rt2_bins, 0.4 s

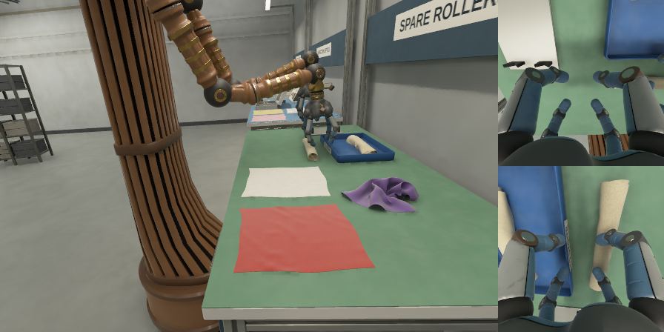R 659 15 877, 10 0 -100, -70 71 -7, 84, tips 0 -53 178, 52 -1 179, -1 51 178, -53 0 179. L 647 247 938, 0 0 -100, 70 -72 0, 70, tips 0 45 179, 44 0 179, 0 -45 179, -44 0 179. Base. Camera 433 -1133 1186, -9 93 -34, 100 7 -7

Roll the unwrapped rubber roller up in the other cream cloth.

0 130 129 127 128 128 128 142 128 128 128 128 129 128 128 129 129 128 128 128 128 128 128 128 128 128 164 128 128 128 128 128 128 128 128 128 128 128 128 128 128 128
